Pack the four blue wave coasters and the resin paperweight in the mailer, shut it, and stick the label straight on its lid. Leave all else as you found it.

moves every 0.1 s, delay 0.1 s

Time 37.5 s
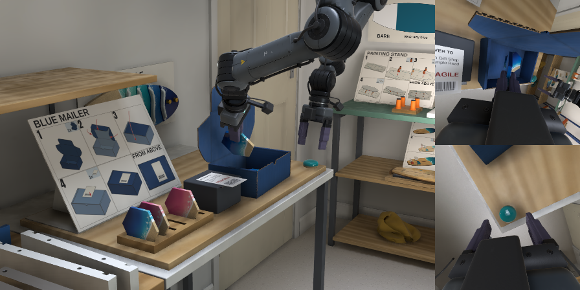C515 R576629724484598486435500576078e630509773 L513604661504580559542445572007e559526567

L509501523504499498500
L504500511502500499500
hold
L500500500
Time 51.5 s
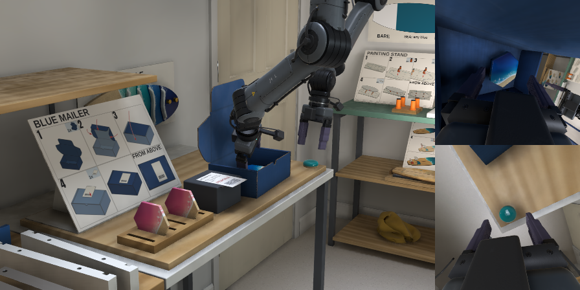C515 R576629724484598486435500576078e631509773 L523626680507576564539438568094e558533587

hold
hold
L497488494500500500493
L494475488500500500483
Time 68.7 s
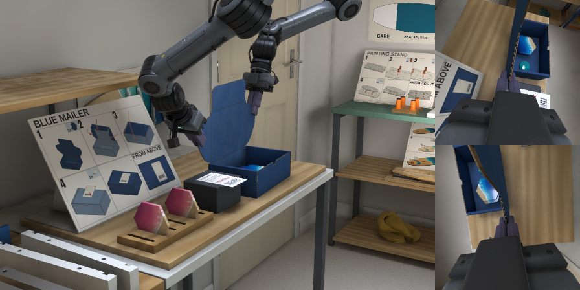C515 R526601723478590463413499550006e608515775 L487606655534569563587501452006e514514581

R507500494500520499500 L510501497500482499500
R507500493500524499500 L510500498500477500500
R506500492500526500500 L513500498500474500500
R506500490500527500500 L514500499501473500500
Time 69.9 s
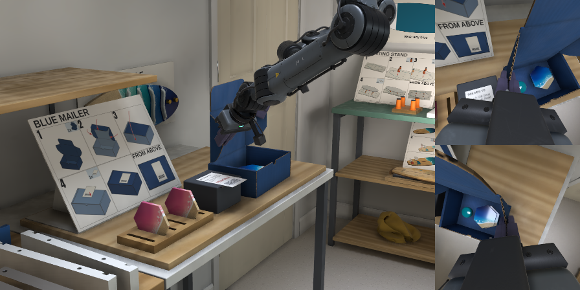C515 R532601712457590505512500599006e630522751 L501606656458570558581500559006e572523562

R496500489500526499500 L509500510500473500500
R496501488500525500500 L508501510501473501500
R501504487503521506500 L510505507504478506500
R507508487507516512500 L513509502507484512500
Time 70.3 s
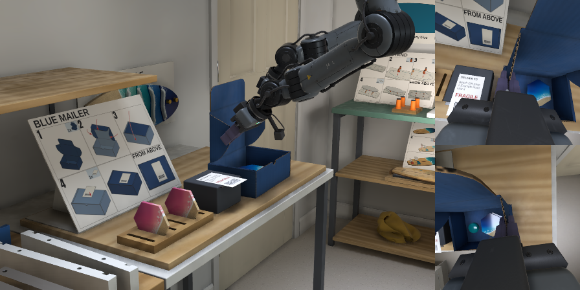C515 R531601708461589521549501587006e624529736 L505607660437567538551499586006e590526577

R513512487510509517500 L514513497511491517500
R516516489512502521500 L513516495513497521500
R515518490512499521500 L510517495512499522500
R512517492511499520500 L508516497511500520500
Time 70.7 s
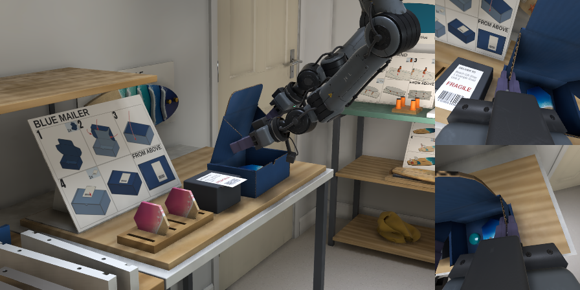C515 R537606703440569540558503582006e625529724 L511612658417540540542497591006e596527586

R509514493508500515500e498500472 L506512498509500515500
R507510494505500510519e497499476 L505509499506500510500
R504506496e497499488 L503505500503500505500
R501503498
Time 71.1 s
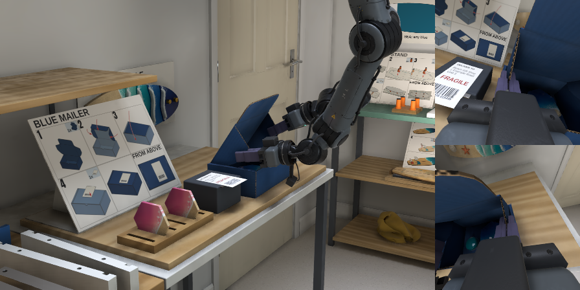C515 R540611701427549547557505582006e624530714 L513617657411516543543494590006e590531599

hold
hold
hold
hold
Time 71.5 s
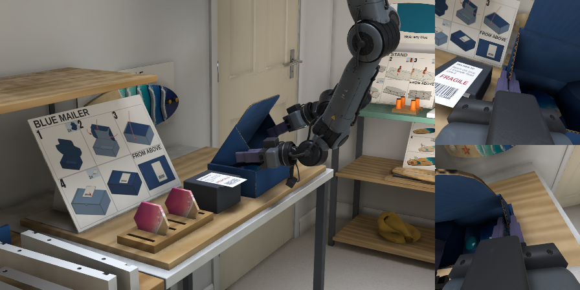C515 R540612700427550547557505582022e623529713 L513617657411516543543494590006e589531600

hold
hold
hold
R510493493e513494494
R521486490501498500500e527488492
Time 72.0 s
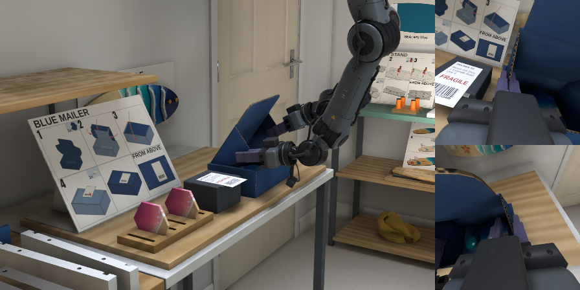C515 R541611700427550547556505582025e623529713 L513617657411516543543494590006e589531600

R527486502504491495500e536486516
R525487520508483490500e534486547
R517484528510478488500
R507481525511475487500
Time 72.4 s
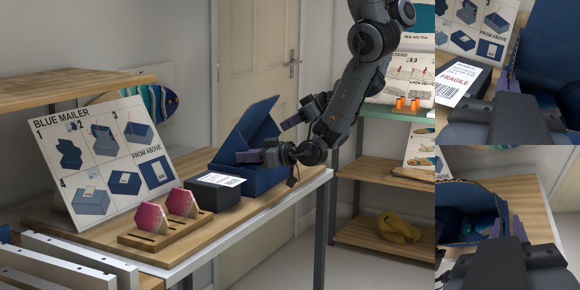C515 R551605703425555537541493591025e637524721 L513617657411516543543494590006e589531600

R495475519511475486500
R485468515510475486500
R480464513510475486500
R480464512511475486500
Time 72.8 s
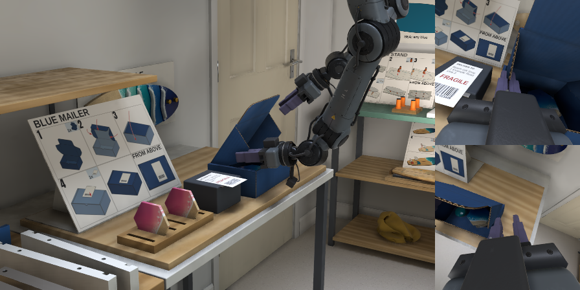C515 R548592711428567518500473596025e641517749 L513617657411516543543494590006e589531600

R480464509511475486500
R479467505511475486511
R476474493510475487500e472505517
R472482479510476487526e466521497
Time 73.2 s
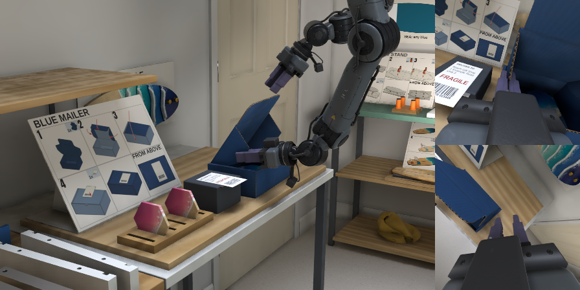C515 R539577714439579505457462582025e634511767 L513617657411516543543494590006e589531600

R471495463509479488500e460536470
R472505452507483490528e451541455
R473507450506486492500e441535456
R475506455506487493506
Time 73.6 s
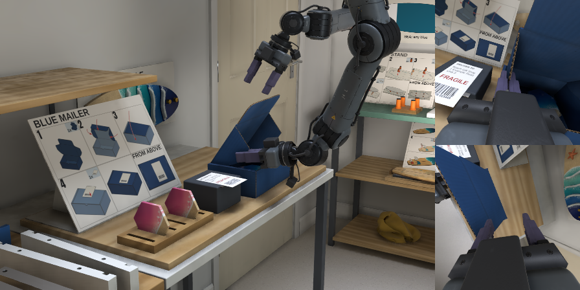C515 R526576697453588499429463560065e616525757 L513617657411516543543494590006e590531600

R482505466505490494500
R488504477503493495500
R494502489
hold
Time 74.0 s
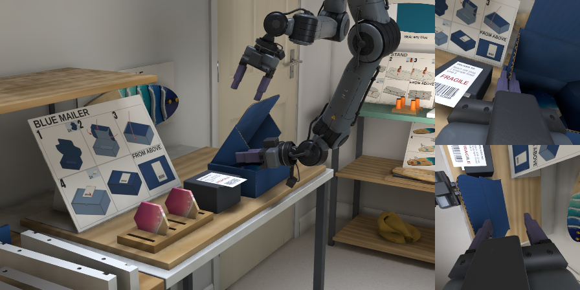C515 R519578683460592499419466547070e593532745 L513617657411516543543494590006e590531600

R501500501500500500500
hold
R501501500
R507507497500500499500
